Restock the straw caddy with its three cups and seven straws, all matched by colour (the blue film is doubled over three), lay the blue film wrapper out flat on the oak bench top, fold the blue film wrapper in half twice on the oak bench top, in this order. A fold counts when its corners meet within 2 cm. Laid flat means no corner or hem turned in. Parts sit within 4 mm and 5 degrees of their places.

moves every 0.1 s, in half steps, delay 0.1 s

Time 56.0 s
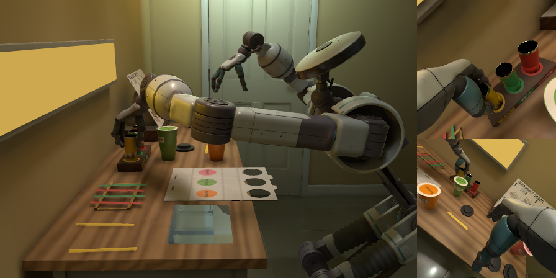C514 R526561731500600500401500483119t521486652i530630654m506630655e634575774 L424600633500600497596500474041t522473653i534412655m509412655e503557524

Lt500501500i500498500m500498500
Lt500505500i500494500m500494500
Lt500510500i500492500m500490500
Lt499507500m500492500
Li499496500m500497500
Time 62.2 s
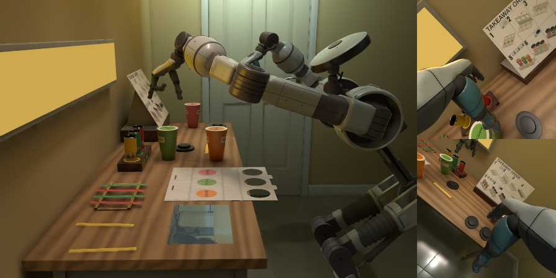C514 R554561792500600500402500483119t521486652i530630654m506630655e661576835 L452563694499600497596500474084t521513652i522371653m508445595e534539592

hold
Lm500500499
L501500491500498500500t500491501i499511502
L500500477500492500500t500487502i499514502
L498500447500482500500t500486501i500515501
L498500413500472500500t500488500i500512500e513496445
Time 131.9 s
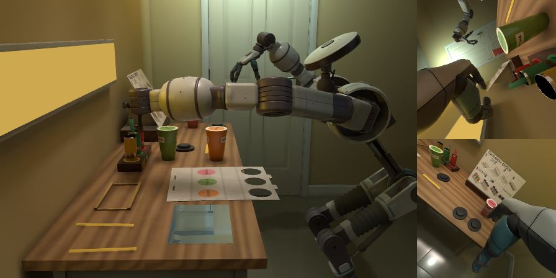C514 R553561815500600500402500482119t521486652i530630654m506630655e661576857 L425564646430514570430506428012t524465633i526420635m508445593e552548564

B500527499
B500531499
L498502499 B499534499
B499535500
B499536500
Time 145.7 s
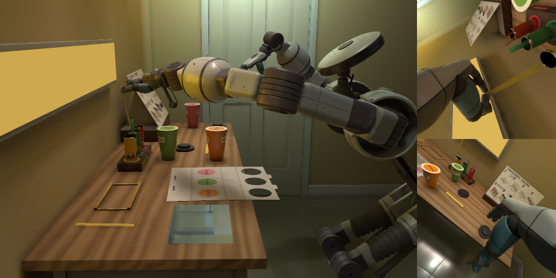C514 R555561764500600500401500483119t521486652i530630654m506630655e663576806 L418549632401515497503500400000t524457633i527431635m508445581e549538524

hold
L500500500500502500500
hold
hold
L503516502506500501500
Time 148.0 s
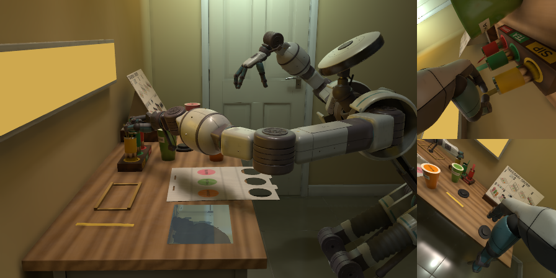C514 R555561764500600500401500483119t521486652i530630654m506630655e663576806 L419584633401513500500505400000t524457633i527431635m508445581e545577519

hold
Lt500497498i500502499
Lt500501499i499496500m500500503
Lt500506501i499490501m500499506
Lt500508502i498488501m500500505
Lt500507500m500500503
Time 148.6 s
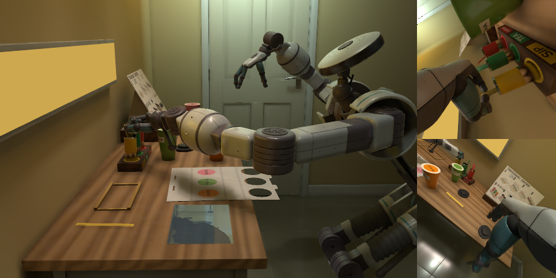C514 R555561764500600500401500483119t521486652i530630654m506630655e663576806 L419584633401513500500505400004t524460633i527425635m508445585e545577519

Lm500501506
Lt500501499m500501506
hold
L503492499
L504476500
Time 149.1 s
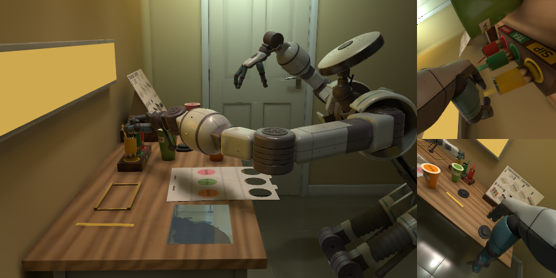C514 R555561764500600500401500483119t521486652i530630654m506630655e663576806 L419584633401513500500505400012t524464633i526419636m508446592e545577519

L507446500
L512414500
L516390501e512398496
Re500498500 L519380500e514388500
Re500502500 L518374497501498498500e521390501
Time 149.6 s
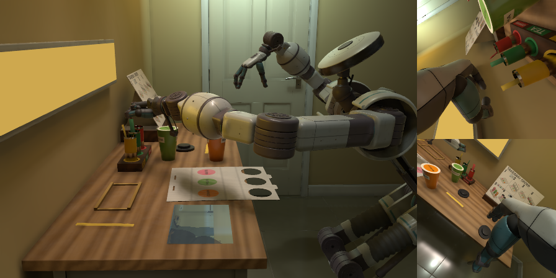C514 R555561764500600500401500483119t521486652i530630654m506630655e663575806 L422563633401513500500505400012t524464633i526419636m508446592e547557518

L518376495501496498500e522396507
L518392483506486494500e523422500
L517420461514470490500e514464497
L515450443520458487500e506494494
L510472435520452487500e501500498
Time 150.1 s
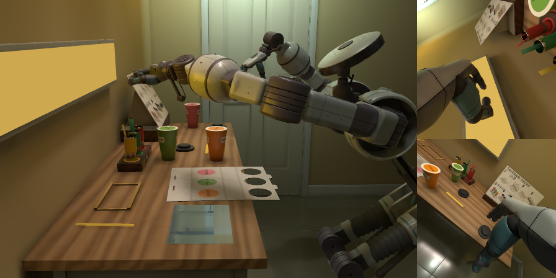C514 R555561764500600500401500483119t521486652i530630654m506630655e662576806 L427536626403519486516512402012t524464633i526419636m508446592e552541518

L507482436520452487500e499492506
L509486437521452485500
L509486437521450485500
L507486436521450485500
L506486433521450485500e494476525
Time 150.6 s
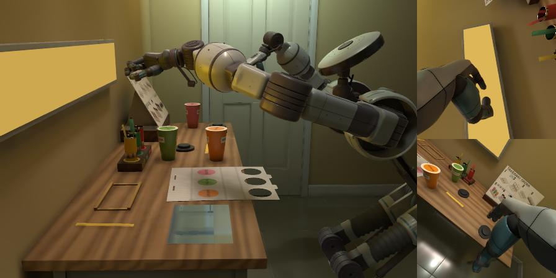C514 R555561764500600500401500483119t521486652i530630654m506630655e663576806 L430532607421538452558524422012t524464633i526419636m508446592e551538521

L505484432520450484500e494472529
L505484432518450486500e490472534
L505486432520450487500e489474536
L505488432521450485500e488478538
L504490429521450485500e489482536
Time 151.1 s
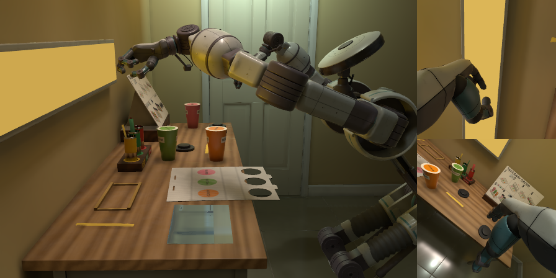C514 R555561764500600500401500483119t521486652i530630654m506630655e663576806 L432529588454558433588525461012t524464633i526419636m508446592e549531528

L504500427521450489500e491486530
L504510422523450493500
L506522419524450496500
L505534416523450500500
L505548416523450505500
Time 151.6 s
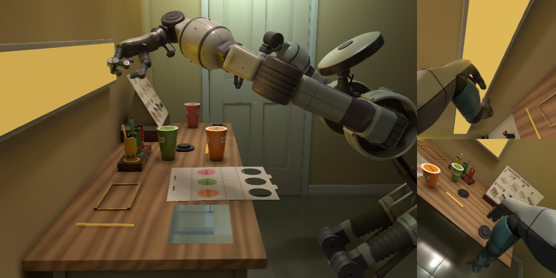C514 R555561764500600500401500483119t521486652i530630654m506630655e663576806 L435532567490576436597521509012t524464633i526419636m508446592e548532532

L507558414522452507500e498528480
L509566414522452509500e504528472
L512572413522452514500
L511576415522452514500
L511576415522454514500
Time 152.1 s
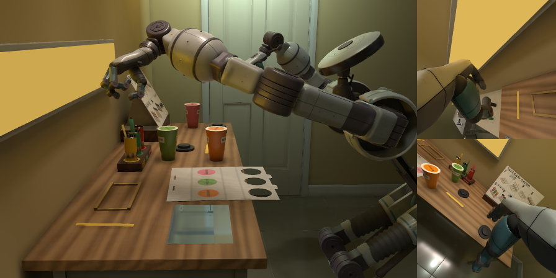C514 R555561764500600500401500483119t521486652i530630654m506630655e663576806 L439549545507588454581522555012t524464633i526419636m508446592e548541524

L511574415522454514500
L512574413522454514500e507540467
L514574414522454514500e510538466
L515574415522454514500e509542468
L515576415522454514500e511544467
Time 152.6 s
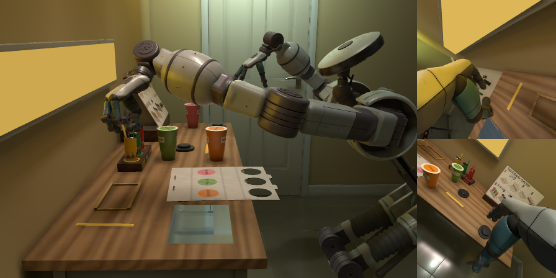C514 R555561764500600500401500483119t521486652i530630654m506630655e663576806 L442569523510597479547514587012t524464633i526419636m508446593e551554514

L515584420520454513500e516548467
L512594432519460512500e515550469
L509610451512468510500e513562472
L504616474507478507500e515560476
L503614492503486507500
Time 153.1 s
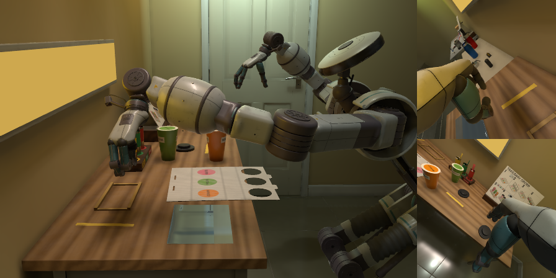C514 R555561764500600500401500483119t521486652i530630654m506630655e663576806 L444595506503600498511501599012t524464633i526419636m508446593e555568506

L503594499501492506500
L502564501501496503500
L500534500502498501500
L500514500
hold
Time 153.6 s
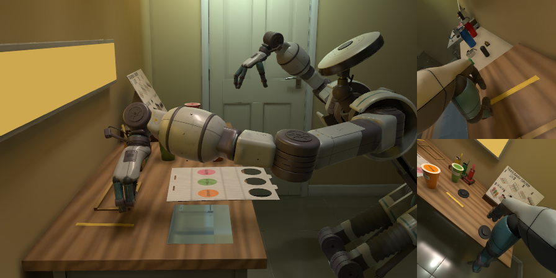C514 R555561764500600500401500483119t521486652i530630654m506630655e662576806 L445614506500600500506500600012t524464633i526419636m508446593e556577504

hold
hold
L496512502
L492526505
L489546507e496512507
L488554504
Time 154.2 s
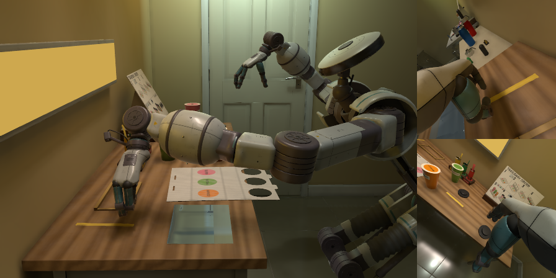C514 R555561764500600500401500483119t521486652i530630654m506630655e662576806 L444618507500600500506500600012t524464633i526419636m508446592e555578505

L493546503
L499530502
L500512500
hold
hold
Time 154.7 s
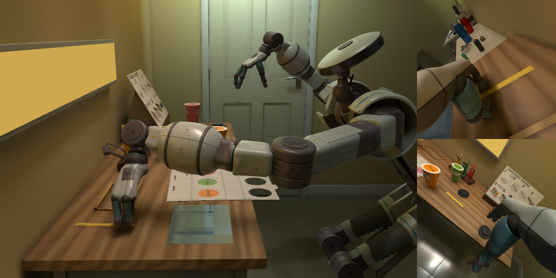C514 R555561764500600500401500483119t521486652i530630654m506630655e662576806 L442626507500600500506500600011t524464633i526419635m508446592e555581506

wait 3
L500504500
Lt500498500i500502500
Lt500495500i500505500
hold
Li500505500
Lt500498500i500505500
hold
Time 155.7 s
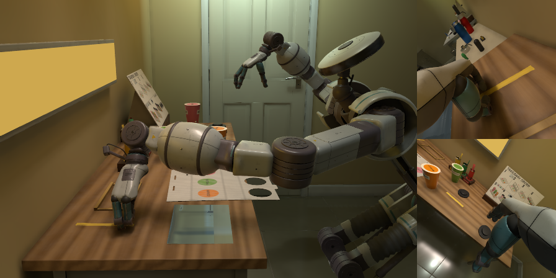C514 R555561764500600500401500483119t521486652i530630654m506630655e662576806 L442627507500600500506500600004t524460633i527425635m508446592e555581505

Lt500498500i500504501
Lt500497500i500504501
Lt500496500i500504501
Lt500496500i500505500
Lt500499499i500501499
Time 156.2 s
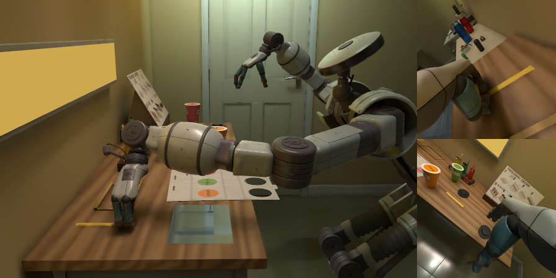C514 R555561764500600500401500483119t521486652i530630654m506630655e662576806 L442626507500600500506500600000t524456634i527430636m508446592e555581505

Lt501497498i501503498m500500497
L499506502m500501496
Li501503499
Lm500500496
Lm500500496
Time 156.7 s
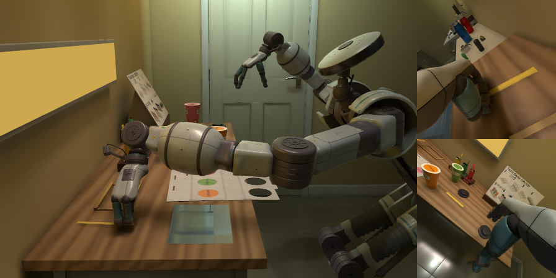C514 R555561764500600500401500483119t521486652i530630654m506630655e662576806 L442627507500600500506500600000t524456633i528431635m508447589e555582505

hold
L500500500m500500496
L499486502
L499466506498504499500
L494440525494516494500m500499498
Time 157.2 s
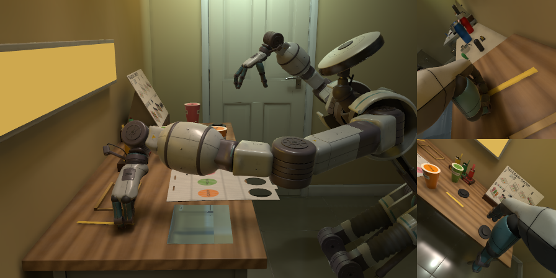C514 R555561764500600500401500483119t521486652i530630654m506630655e662576806 L442625507500600500506500600000t524456633i528431635m509446583e555580506

L490424546489530488500
L486432564483540485500e483458523
L483450572482546484500e483464523
L481460575480548483500e481468526
L484462575481548481500e480470528
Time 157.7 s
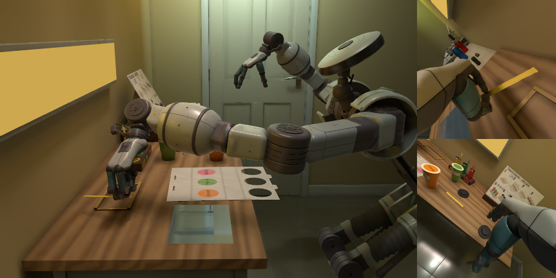C514 R555561764500600500401500483119t521486652i530630654m506630655e663576806 L440609522510598485539510592000t524456633i528431635m509445581e550571512

L484458575483548482500e484470525
L485458576483548482500e488470523
L485460576482548484500e488472523
L485462576482548484500e487472525
L487460574483548482500e490468524
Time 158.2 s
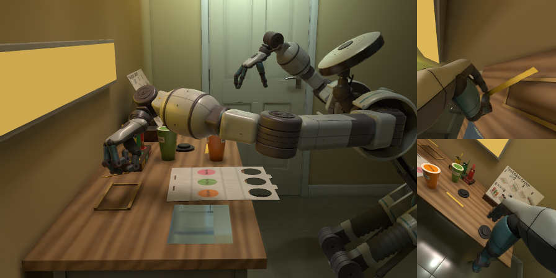C514 R555561764500600500401500483119t521486652i530630654m506630655e662576806 L436597541514591462577515562000t524456633i528431635m509445581e546563519

L488460575483548482500
L488460575482548484500
L487460577482548484500
L487460577481548488500
L489460578481548493500e498472515
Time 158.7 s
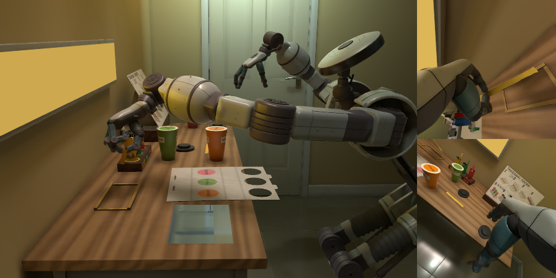C514 R555561764500600500401500483119t521486652i530630654m506630655e663576806 L432586561505581441598508520000t524456633i528431635m509445581e543556526

L492458577479550496500e502472508
L492456577479550499500e502476504
L492458577481550504500e504480500
L492460577482550510500e506486494
L492460573482550514500e511486486
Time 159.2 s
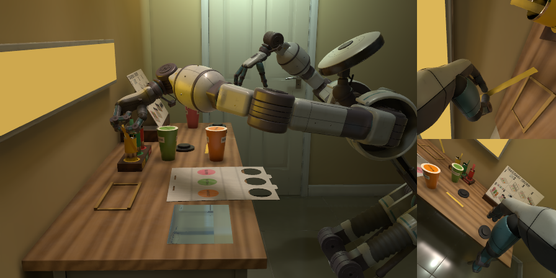C514 R555561764500600500401500483119t521486652i530630654m506630655e662576806 L429574582475567430596507472000t524456633i528431635m509445581e544549528

L493460571482550517500
L493460571484548518500
L491462570484548518500
L490462569482550517500e509496486
L490462569482550517500e511490486
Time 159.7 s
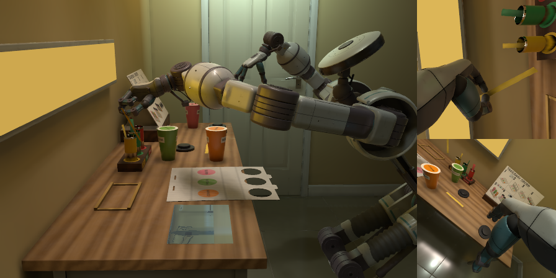C514 R555561764500600500401500483119t521486652i530630654m506630655e663576806 L425562602435548441572512431000t524456633i528431635m509445581e546547524

L491460567484550518500
L491460567484550518500
L487462565483550515500
L487464563483550515500e504484500
L488476556484550518500e506484499
